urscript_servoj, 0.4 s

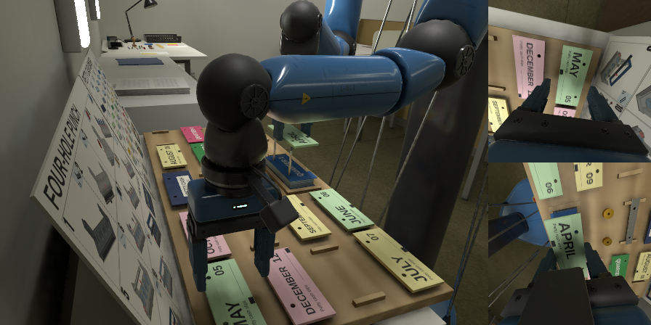R joints -42 -4 114 0 -110 -48, 319 2 125, -1 0 -100, 100 0 -1, 55. L joints 11 21 71 0 -93 -102, 557 311 70, 0 0 -100, 100 0 0, 71. Torso joints 710. Base. Camera 667 635 372, -32 -85 -41, -94 34 3
servoj([-0.7336, -0.0677, 1.9877, 0.0069, -1.9232, -0.8303]) # right
rq_move(106) # right
servoj([0.1987, 0.3739, 1.2455, 0.0031, -1.6211, -1.7742]) # left
rq_move(62) # left
set_torso([0.710])
set_base([0.000, 0.000, 0.0000])

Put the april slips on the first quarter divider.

servoj([-0.7323, -0.0681, 1.9856, 0.0070, -1.9204, -0.8314]) # right
rq_move(122) # right
servoj([0.2048, 0.3858, 1.2220, 0.0001, -1.6052, -1.7806]) # left
set_base([0.000, 0.000, 0.0002])
